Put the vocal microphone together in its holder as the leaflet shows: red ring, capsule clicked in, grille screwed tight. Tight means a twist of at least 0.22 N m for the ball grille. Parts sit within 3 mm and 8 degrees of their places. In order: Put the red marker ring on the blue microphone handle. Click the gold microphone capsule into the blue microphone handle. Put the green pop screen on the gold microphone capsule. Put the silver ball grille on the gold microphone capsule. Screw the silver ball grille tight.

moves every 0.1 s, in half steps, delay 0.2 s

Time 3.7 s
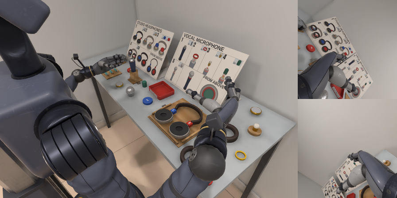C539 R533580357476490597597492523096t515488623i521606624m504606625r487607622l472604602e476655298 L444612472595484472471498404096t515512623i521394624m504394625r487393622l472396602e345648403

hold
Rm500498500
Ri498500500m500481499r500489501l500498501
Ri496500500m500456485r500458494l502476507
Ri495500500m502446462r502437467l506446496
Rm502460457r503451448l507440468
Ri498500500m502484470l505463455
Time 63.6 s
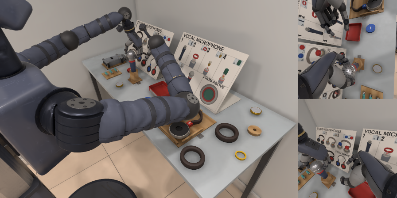C539 R489610478451574545567500574030t515516624i515578626m506544574r490540566l478539560e518604364 L460617501458588522416454527044t516484624i524426625m506425625r490458556l478458551e393577465

hold
L500500500t499489499i500505500m500506499
Lt500499500i499500500m500501500
Lt500501500i500498500m500499500
L500500503499494501500t500502500i500497500m500497500
Re500500500 L501500504499458501500t500503500i500496500m500496500e501490499
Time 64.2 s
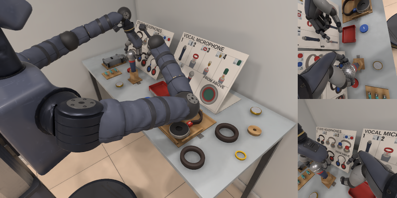C539 R489610478451574545567500574030t515516624i515578626m506544574r490540566l478539560e518604364 L460617501461589525418454535046t516485624i524426625m506425626r490458556l478458551e393577465

L503500506500418500500t499506500i500493500m500493500r500501502l500501501
L501498507500400500500t499504500l501502504
L500498508500398500500t499501500r500501506l500501503
L500500508500398500500r500501504l501502505
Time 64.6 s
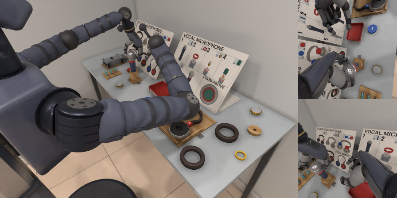C539 R489610478451574545567500574030t515516624i515578626m506544574r490540566l478539560e518604364 L461617502454589507411454499057t516490625i524419625m506418626r490459557l478458552e393576465

L498500507501396499500i500499500l500500503
Re500500500 L495500507501396501500r500500502l500500502e497494500
L493498507500398500500r500500502l500500502e499490501
L494498505500398500500r500500502
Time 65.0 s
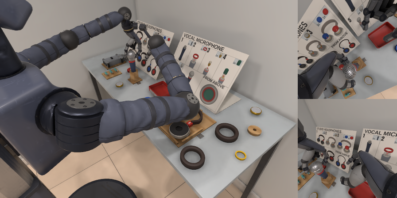C539 R489610478451574545567500574030t515516624i515578626m506544574r490540566l478539560e518604364 L461617502460589476432454443059t515490624i524417625m507416626r490460562l478460557e393576465

L491500502500396500500r500500502
L493502501500396500500r500500502l501500501
L492500500500398500500
L492500497500398500500l500501501e504498499
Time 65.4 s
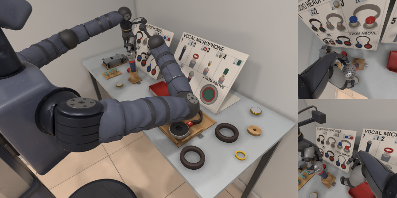C539 R489610478451574545567500574030t515516624i515578626m506544574r490540566l478539560e518604364 L460617502489589455492454412059t515490625i524416625m507416626r490460564l478460559e392575465

L492500497500398500500
L493498495500398500500
L495500494500396500500
L496500493500396500500
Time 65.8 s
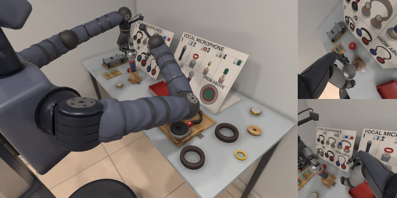C539 R489610478451574545567500574030t515516624i515578626m506544574r490540566l478539560e518603364 L460617502524589461557454432059t515490625i524416625m507416626r490460566l478461560e392576465

L496500493497404500500l501500500
L496500496497442500500
L499500499500480500500
L500500500
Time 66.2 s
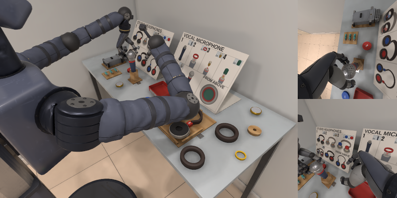C539 R489610478451574545567500574030t515516624i515578626m506544574r490540566l478539560e518603364 L459616502545588488588454490059t515490625i524416625m507416626r490460566l478461560e394578464

hold
Lt500496500i500504500m500505500
Lt500495500i500505500
Li500505500m500506500
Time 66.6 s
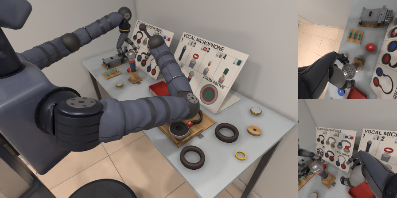C539 R489610478451574545567500574030t515516624i515578626m506544574r490540566l478539560e518603364 L459617502546588492589454498059t515490625i524416625m507416626r490460566l479461560e394579464

Lt500496500i500505500m500506500
Lt499496500i500505500m500506500
Lt499501500i500505500m500501499
L500500500500508500500t500495500i500501500m500503499
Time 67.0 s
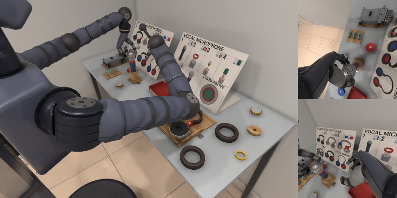C539 R489610478451574545567500574030t515516624i515578626m506544574r490540566l478539560e518603364 L459617502546588492589454498048t515486625i524423625m506423626r490460566l479461560e394579464

L500498503500544500500t501486498i499504499m500506498r500500498l500500498e496488504
L503498506500584500500t502478496i499508499m500510498r500500497
R500498500 L504498507500602500500t501478495i499510498m500511497r500500497l501500497
L505498506500604500500t500478496i499512498m500513497r500500497
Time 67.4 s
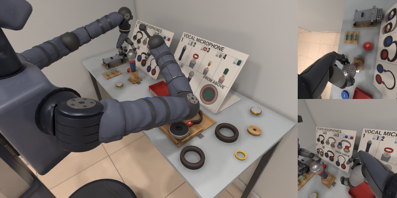C539 R489611478451574545567500574030t515516624i515578626m506544574r490540566l478539560e518604364 L459617502543588482586454478046t516484625i524424625m506424625r490460565l479461559e394578465

L505500506501604501500r500500497l501499497
L508500503501604499500r500500497e497490503
L510498502501606499500t500478495r500500497l500500498e496486504
L508498500500606500500r500499497l500500498
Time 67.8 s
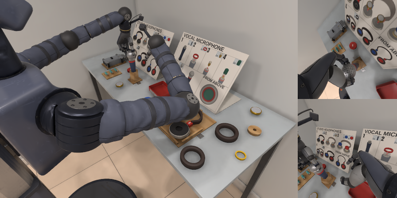C539 R489610478451574545567500574030t515516624i515578626m506544574r490540566l478539560e518604365 L460617502516589456545454423044t516484625i524425625m506425626r490460561l479461555e393576465

L509500498500604500500
L507498496501604499500
L507498493501606499500r499499498l500499498
L505498493500606500500
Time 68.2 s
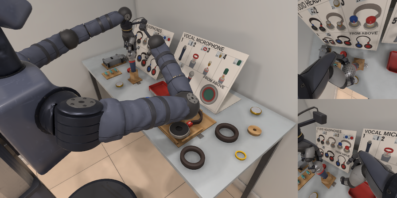C539 R489610478451574545567500574030t515516624i515578626m506544574r490540566l478539560e518603364 L460617502476588460468454417044t516484624i524425625m506425626r491459558l479460553e393575465

L503498492500604500500
Re501500499 L503498492500604500500r500498499l500499499e499498501
L502498490500606500500e500494500
L500498492500606500500
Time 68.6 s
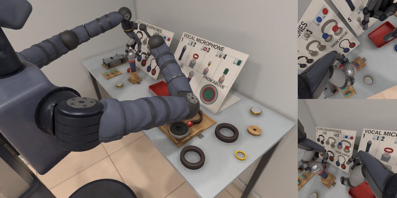C539 R490610478451574545567500574030t515516624i515578626m506544574r490540566l478539560e518603364 L460617502456588485422454458044t516484624i524425625m506425626r490459556l479459551e393576465

L498500491500604500500
L495500491500596500500
L496498496500560500500
L499498499500522500500
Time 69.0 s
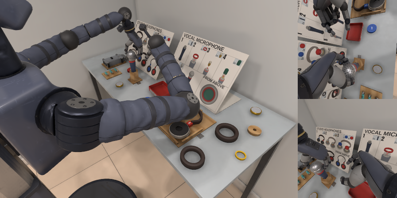C539 R490610478451574545567500574030t515516624i515578626m506544574r490540566l478539560e518603364 L460617501458588521415454525044t516484624i524425625m506425626r490457555l478458551e393576465

hold
hold
hold
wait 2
L499498499
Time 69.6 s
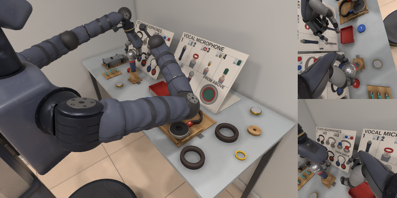C539 R490610478451574545567500574030t515516624i515578626m506544574r490540566l478539560e518603364 L460617501463588528421454540044t516484624i524425625m506425626r490457555l478458551e393576465

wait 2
Lt499483497i499508498m500509497
Lt500494499i500503499m500503499
Lt500501500i500499500m500499500
L500498500500492500500t500502500i500498500m500498500
L501498504500452500500t500503500i500497500m500497500
L503498506500408500500t500504500i500496500m500496500
L502500509500390500500t500505500i499494500m500494500r500502504l500501504e499492499
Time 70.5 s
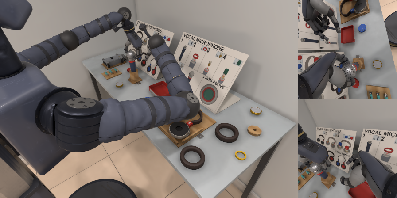C539 R489610478451574545567500574030t515516624i515578626m506544574r490540566l478539560e518603364 L460617501461588525418454534049t516486624i524422625m506422626r490457555l478458551e392576465

L501500510499386499500t499503500i499496500r500501503l500501503e499492501
L498498510499384499500r500502506l501502505e494496500
L495500507500384500500l500500503e499498501
L495500507501386501500l500500503e499496499
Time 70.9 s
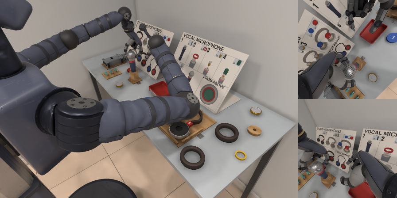C539 R490610478451574545567500574030t515516624i515578626m506544574r490540566l478539560e518603364 L460617502455589487419454463059t516490624i524417625m506416626r490458559l478460554e393575465

Re497504503 L494500505500386500500r500500502l500500502e500496500
L493500504500384500500r500500502
L490500504500384500500r500500502l500500502
L490500501500386500500r500500502l501500501
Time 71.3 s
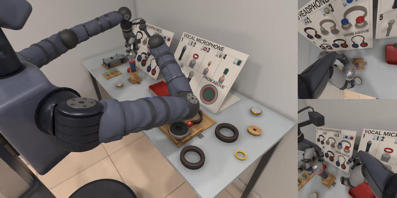C539 R489610478451574545567500574030t515516624i515578626m506544574r490540566l478539560e518604365 L460617502481588457477454414060t515491624i523416625m506416626r490460563l478460557e392574465

L490500498500386500500r500500502l501500501
L492498494500384500500e503502497
L492500494500384500500l500501501e503502500
L493500493500384500500
